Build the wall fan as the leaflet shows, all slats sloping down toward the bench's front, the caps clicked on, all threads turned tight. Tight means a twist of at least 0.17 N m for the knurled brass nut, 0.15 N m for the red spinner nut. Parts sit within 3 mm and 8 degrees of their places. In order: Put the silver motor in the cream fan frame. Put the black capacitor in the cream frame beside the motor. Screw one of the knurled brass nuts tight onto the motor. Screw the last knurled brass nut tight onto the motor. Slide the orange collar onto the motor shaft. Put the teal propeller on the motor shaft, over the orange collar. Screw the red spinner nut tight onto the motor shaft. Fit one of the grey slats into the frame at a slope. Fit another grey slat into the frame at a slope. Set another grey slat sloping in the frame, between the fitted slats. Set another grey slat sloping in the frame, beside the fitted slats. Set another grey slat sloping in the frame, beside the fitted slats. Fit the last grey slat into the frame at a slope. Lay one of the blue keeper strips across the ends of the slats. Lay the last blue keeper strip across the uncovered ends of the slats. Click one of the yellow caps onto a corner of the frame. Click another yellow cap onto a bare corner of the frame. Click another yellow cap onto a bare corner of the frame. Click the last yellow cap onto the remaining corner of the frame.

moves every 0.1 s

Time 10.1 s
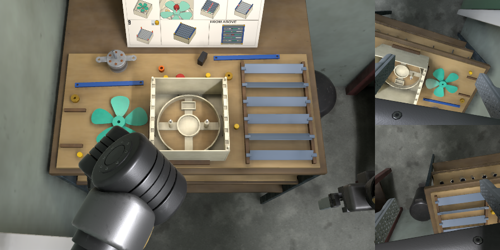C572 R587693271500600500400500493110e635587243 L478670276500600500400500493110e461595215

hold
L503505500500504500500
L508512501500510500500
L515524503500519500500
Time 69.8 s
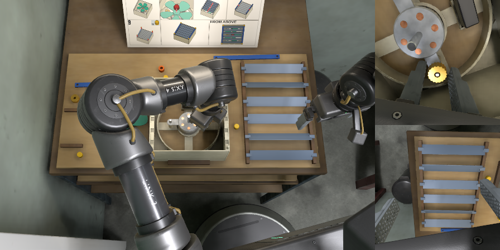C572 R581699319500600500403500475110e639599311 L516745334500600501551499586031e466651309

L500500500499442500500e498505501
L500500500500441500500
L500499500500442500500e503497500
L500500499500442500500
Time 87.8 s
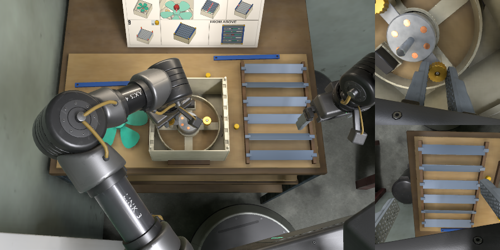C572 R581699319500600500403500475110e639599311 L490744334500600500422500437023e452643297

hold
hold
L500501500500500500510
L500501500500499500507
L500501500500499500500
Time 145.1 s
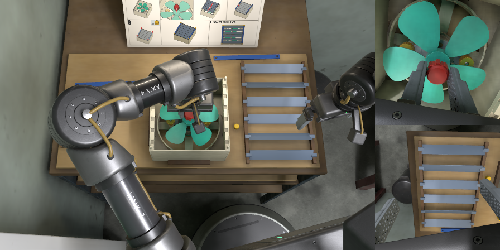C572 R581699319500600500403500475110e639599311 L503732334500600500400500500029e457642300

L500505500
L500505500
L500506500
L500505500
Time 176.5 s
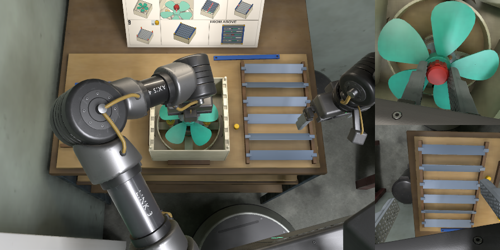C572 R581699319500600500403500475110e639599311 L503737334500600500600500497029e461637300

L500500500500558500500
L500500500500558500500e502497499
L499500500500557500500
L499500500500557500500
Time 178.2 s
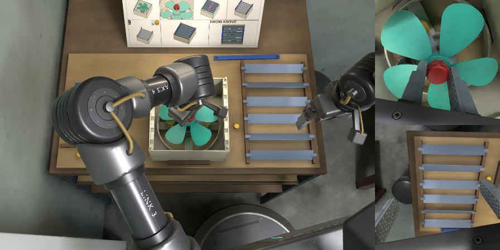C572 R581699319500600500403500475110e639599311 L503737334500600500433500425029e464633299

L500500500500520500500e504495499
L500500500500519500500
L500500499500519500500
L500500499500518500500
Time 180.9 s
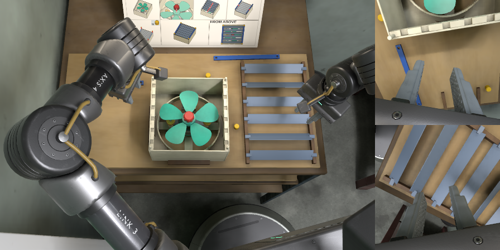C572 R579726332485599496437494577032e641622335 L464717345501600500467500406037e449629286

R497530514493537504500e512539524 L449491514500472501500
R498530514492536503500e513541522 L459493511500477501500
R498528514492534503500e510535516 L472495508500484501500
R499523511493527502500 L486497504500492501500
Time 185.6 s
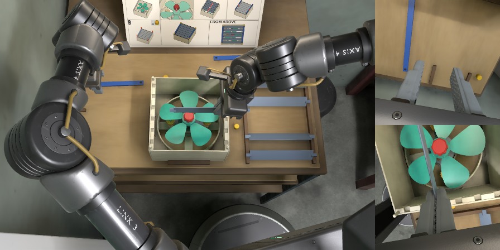C572 R519717331474597494500506600001e599627333 L446714349500600500501500400037e449631287

R478503497501500501500
R491504499
hold
hold
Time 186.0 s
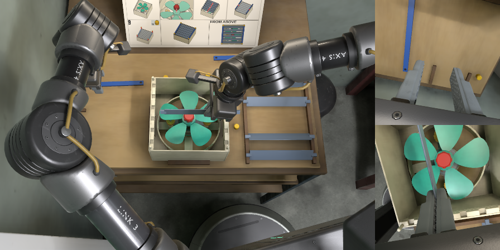C572 R515718331474596495500505600001e594629331 L446714349500600500501500400037e449631287

hold
hold
R490505499
R481510499500501500500
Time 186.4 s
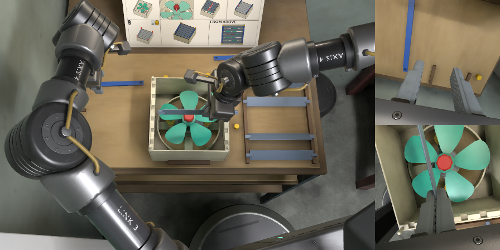C572 R513719330474596495500505600001e593630331 L446714349499600500501500400037e449631287

R481514499
R487515500
R495515500
R499514500
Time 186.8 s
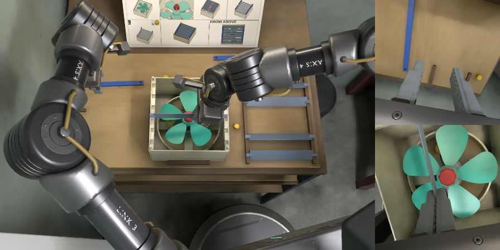C572 R508725330474596495501505600001e586635330 L446714349500600500501500400037e449631287

R501512500
R501511500
R501507499499500500500
R501504499498500500500
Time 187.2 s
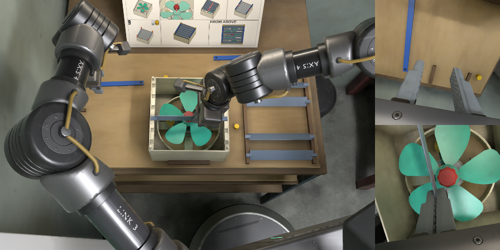C572 R508729330474596494501506600001e586638332 L446714349500600500501500400037e449631287

R501503500496500499500
R501504499493500498500
R501503498487500499500
R500502498482500499500
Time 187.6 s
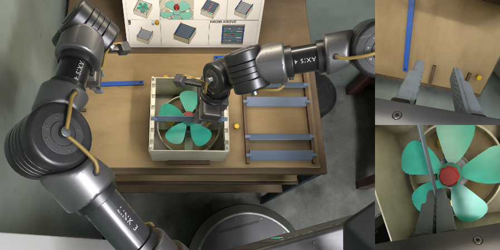C572 R508730330475595481501519598001e586641334 L446714349500600500501500400037e449631287

R500501498479500500500
R500500498481500501500
R500500499487500501500
hold
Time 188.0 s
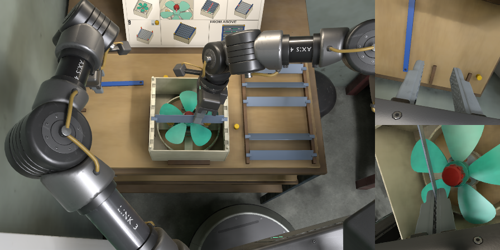C572 R508730329476589460501541591001e587649338 L446714349500600500501500400037e449631287

hold
hold
hold
R500500500500500500511
hold
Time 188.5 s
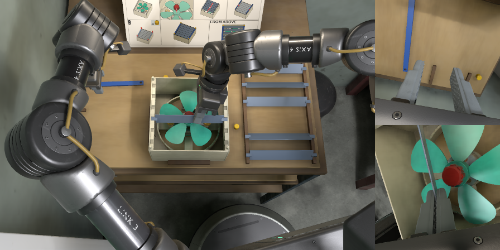C572 R508730329476589461501541591006e587649338 L446714349500600500501500400037e449631287

hold
hold
R500500500
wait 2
R500490505499500500500
R500483511500500500500
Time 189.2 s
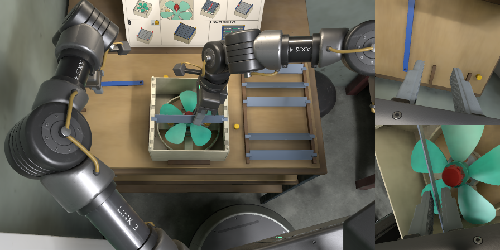C572 R508729330476588460501541591012e587649338 L446714349500600500501500400037e449631287

R500488513507500500500
R501498510514500500500
R501501507519500500500
R501496506519500500500
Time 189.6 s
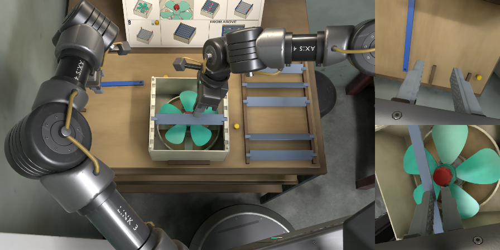C572 R508726334476594475501526596012e587643335 L446714349500600500501500400037e449631287

R505489504513500500500
R514484504505500500520
R531490508501500500500
R548499513501500500500
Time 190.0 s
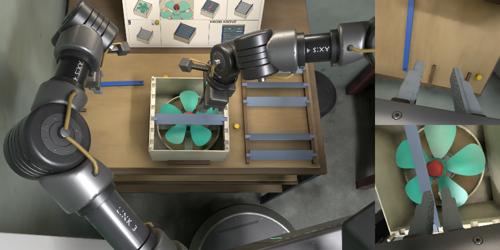C572 R514722337475596486501515599016e593635334 L446714349500600500501500400037e449631287

R557506515502500500500e548491515
R559508515e549492512
R558508514501499499500
R556507513501499499500
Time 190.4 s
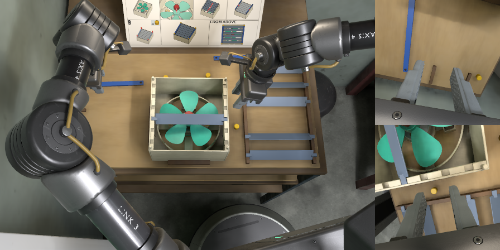C572 R537725343475596488501513599032e613633340 L446714349500600500501500400037e449631287

R556507514502500500500
R557508514502500500500
R558509514
R556511514502500499500
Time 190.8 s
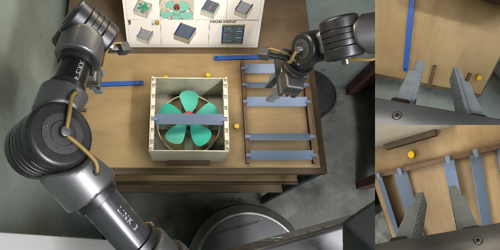C572 R561728349475596490500510599032e634633342 L446714349500600500501500400037e449631287

R549520512
R539530510502500500500e533525507
R523532506e519527509
R510527503501500499500
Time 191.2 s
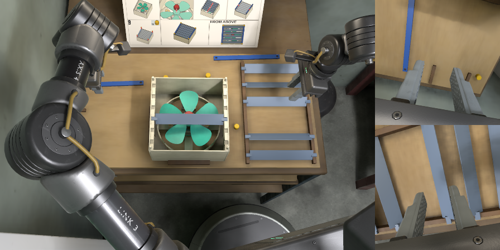C572 R577738353475597493500508600032e648641345 L446714349500600500501500400037e449631287

R502515500
hold
hold
hold
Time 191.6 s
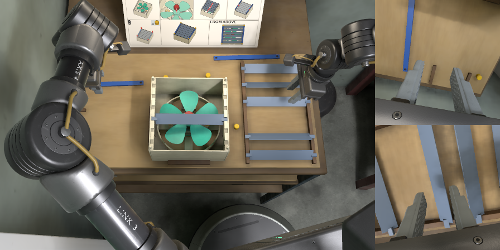C572 R577742353476597493500507600032e647643346 L446714349500600500501500400037e449631287

hold
R498508500
R496516499500499500500
R495521498
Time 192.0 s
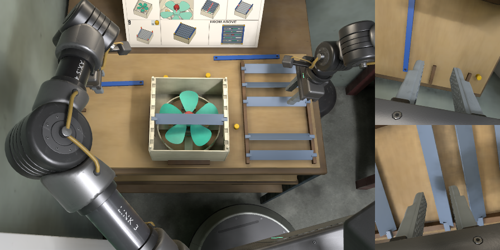C572 R577745353476597493500507600032e646645347 L446714349499600500501500400037e449631287

R495521498
R496519498
R497515499
R498509499
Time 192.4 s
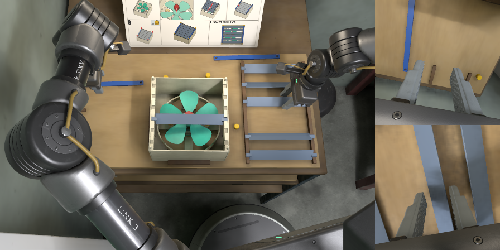C572 R575753352476597493500507600032e643651349 L446714349500600500501500400037e449631287

hold
hold
R500499499500500501468
hold
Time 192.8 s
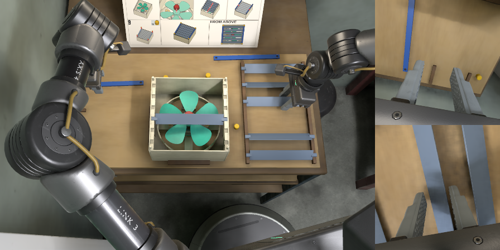C572 R575754352476597493500507600032e643652349 L446714349500600500501500400037e449631287

R500500500500500500500
hold
hold
hold
